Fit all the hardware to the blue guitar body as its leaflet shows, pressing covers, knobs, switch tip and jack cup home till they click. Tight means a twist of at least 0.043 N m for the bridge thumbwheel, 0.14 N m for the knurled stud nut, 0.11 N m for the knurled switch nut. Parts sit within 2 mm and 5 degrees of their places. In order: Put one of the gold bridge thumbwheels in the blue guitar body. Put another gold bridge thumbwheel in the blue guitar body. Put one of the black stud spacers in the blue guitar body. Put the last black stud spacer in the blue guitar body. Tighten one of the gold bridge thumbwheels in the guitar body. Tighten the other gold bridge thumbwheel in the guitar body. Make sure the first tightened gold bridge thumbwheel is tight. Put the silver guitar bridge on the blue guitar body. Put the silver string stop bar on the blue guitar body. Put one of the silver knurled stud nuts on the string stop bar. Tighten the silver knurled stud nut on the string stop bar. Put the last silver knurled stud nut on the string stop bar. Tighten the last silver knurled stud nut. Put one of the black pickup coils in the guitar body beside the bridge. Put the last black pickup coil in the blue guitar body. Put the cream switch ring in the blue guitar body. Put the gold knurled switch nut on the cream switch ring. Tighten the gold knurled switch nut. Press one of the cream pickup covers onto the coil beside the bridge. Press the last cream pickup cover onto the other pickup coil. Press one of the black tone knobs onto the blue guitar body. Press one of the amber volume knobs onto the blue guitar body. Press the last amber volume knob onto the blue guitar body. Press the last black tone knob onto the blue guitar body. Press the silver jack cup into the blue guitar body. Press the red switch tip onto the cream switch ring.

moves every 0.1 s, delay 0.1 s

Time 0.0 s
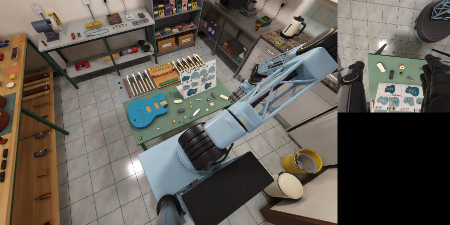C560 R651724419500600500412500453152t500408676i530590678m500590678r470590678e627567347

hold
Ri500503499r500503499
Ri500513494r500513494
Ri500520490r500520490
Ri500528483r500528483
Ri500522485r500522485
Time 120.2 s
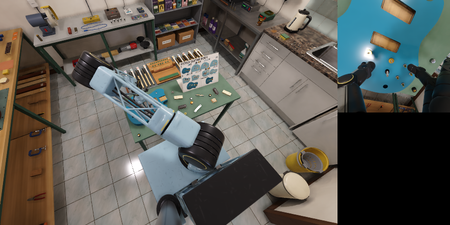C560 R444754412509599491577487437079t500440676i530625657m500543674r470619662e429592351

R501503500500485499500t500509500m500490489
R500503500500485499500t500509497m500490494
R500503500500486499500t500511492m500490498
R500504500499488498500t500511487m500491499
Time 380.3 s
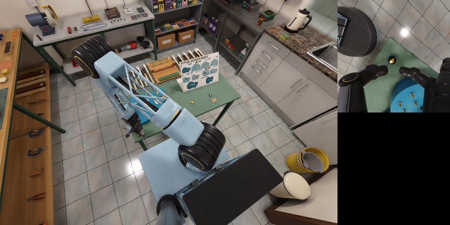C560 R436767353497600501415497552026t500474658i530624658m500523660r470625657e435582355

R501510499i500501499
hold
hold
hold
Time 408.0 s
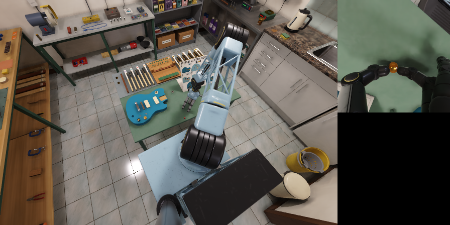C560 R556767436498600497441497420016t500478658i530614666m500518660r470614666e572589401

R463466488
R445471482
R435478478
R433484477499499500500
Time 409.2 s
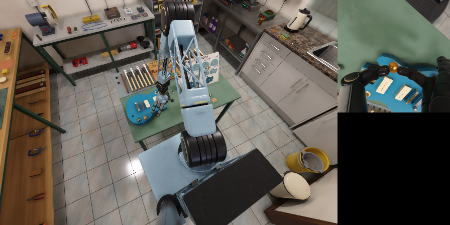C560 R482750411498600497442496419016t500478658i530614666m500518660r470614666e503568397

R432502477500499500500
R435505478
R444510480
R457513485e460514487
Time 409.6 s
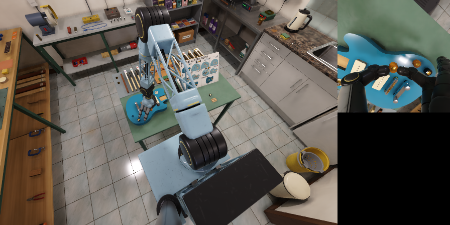C560 R456753402499600496442496418016t500478658i530614666m500518660r470614666e481571390

R475514492e474514493
R489513497
R498508499
hold
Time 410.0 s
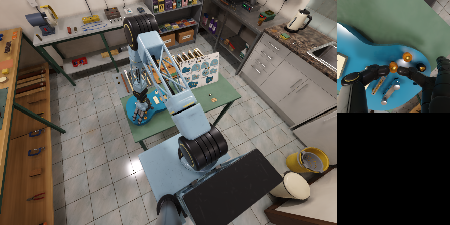C560 R449758400498600496443496418016t500478658i530614666m500518660r470614666e474576388

R501500500
hold
hold
hold
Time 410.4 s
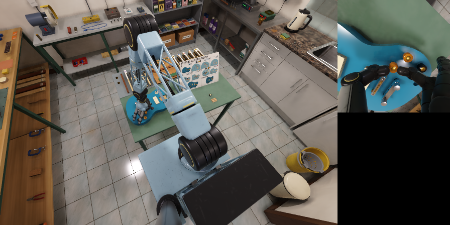C560 R449758400498600497443496418016t500478658i530614666m500518660r470614666e474576388

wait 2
R501500500
hold
R501501500500500501500
R501502500
R501503500
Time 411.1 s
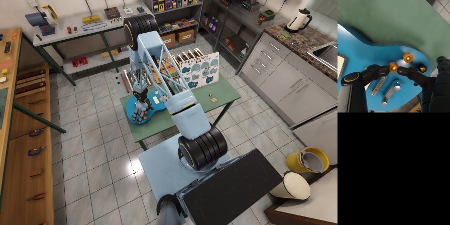C560 R450758400497600497443496418016t500478658i530614666m500518660r470614666e475576389

hold
R500502499
R500502500
R500502500
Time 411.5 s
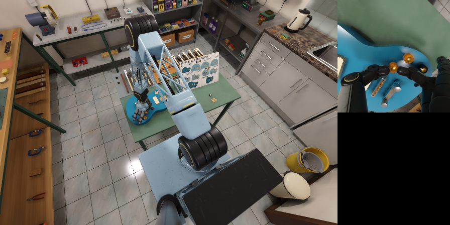C560 R450759400497600497443496418016t500478658i530614666m500518660r470614666e474577389

hold
R500501500
R500503500
R500504500
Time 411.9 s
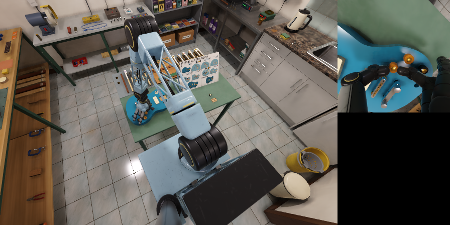C560 R450760400497600497443496418016t500478658i530614666m500518660r470614666e474578389

R500503500
R500502500
hold
hold
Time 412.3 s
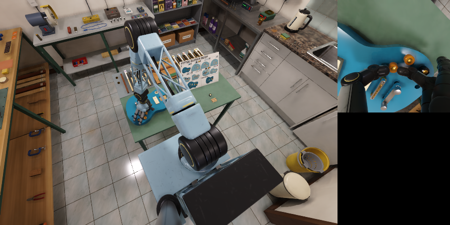C560 R449761400497600497443496418016t500478658i530614666m500518660r470614666e474579390

hold
Rt500501500m500499500
Rt500499500m500501500
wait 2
Rt500497500i500503498m500504500r500503498
Rt500498500i500507495r500507495
Ri500508493r500508494
Ri500507494r500507494
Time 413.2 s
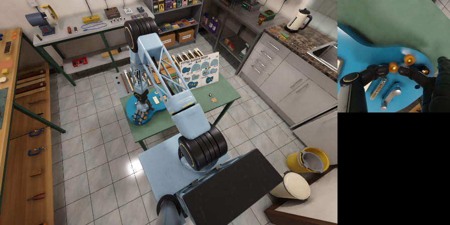C560 R449761400497600497443496418022t500476658i530618663m500522660r470618663e474579390

R500498500501500499500i500505496r500505496
R499495500503500497500t500501500i500504497r500504497
R498495499t500505500m500496500
Rm500495500
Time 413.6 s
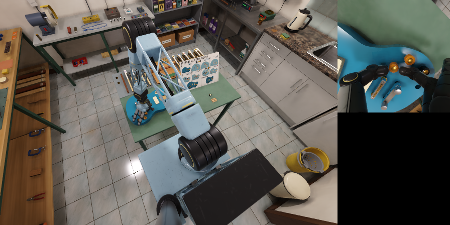C560 R449760400499600499443499418023t500476658i530625657m500522660r470625657e469577386

Rm500495500
Rt500503500m500495500
Rt500503500m500495500
R500499499501500500500t500503500
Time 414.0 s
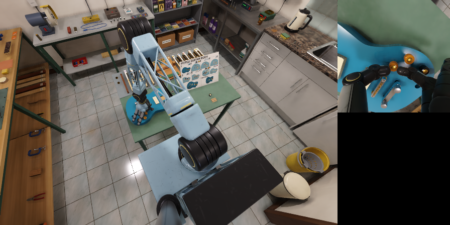C560 R449760400500600499443499418012t500481658i530625657m500516660r470623658e468577386

Rt500499500m500499500
Rt500503498i500498501m500494497r500499500
Rt500501500i500500499m500499500r500501498
Rt500501499i500500499m500498499r500502498
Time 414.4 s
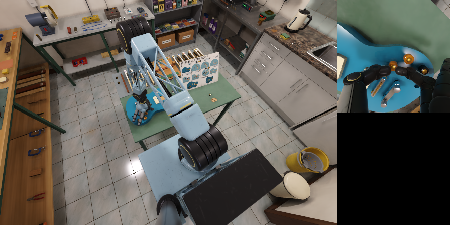C560 R449759400500600500443500418006t500482657i530622659m500512659r470621660e468577385

R500501500t500504498i500501500m500495497r500501499
R500503500t500501501i500503497m500502501r500503497
R500504500t500501501i500505496r500505496
R500505500i500504496r500503497
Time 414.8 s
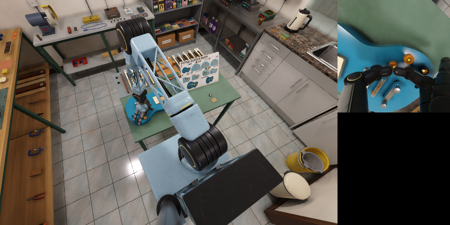C560 R449760400500600500443500418002t500485657i530621660m500510658r470618663e467578385

R500505500
R500508500r500505496
R500508500t500499502m500503502r500508493
Rt500498502m500504502
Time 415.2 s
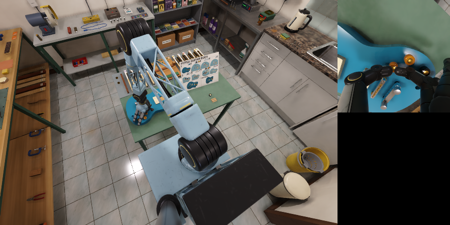C560 R449761400500600500443500418003t500485656i530624657m500512658r470619662e467578386

R500504499t500496503m500505503r500504496
R500500499m500506504
R500497499t500495504
R500496500t500495503m500505503
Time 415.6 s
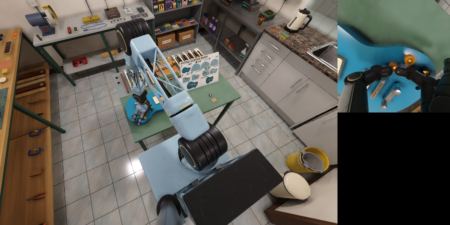C560 R449761400500600500443500418008t500484657i530624657m500515659r470624657e467578385

R500496500t500496502m500504502
Rt500500499m500499500
Rt500502499m500498499
hold
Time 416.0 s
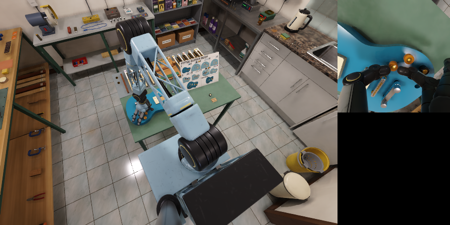C560 R449760400500600500443500418013t500481659i530624657m500517661r470625657e468577385

Rm500498498
R500496500m500499499
R500490500t500499500
R508483503t500496500m500504500
R521478508t500492499m500507500
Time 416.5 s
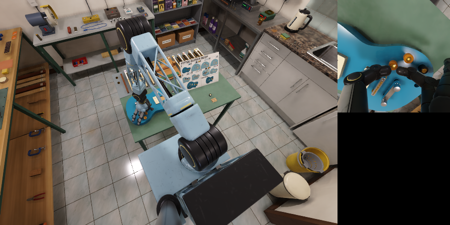C560 R449757400500600500443500418011t500482658i530624657m500516660r470625657e469573384

R539479515m500507500
R554484520m500505500
R562490523t500497500
R565494525499499500500
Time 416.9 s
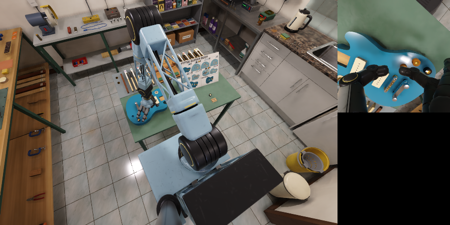C560 R466749406500600500443500418025t500475657i530624657m500523660r470625657e487566390

R566497525
R567499525
R566500525
R564500524
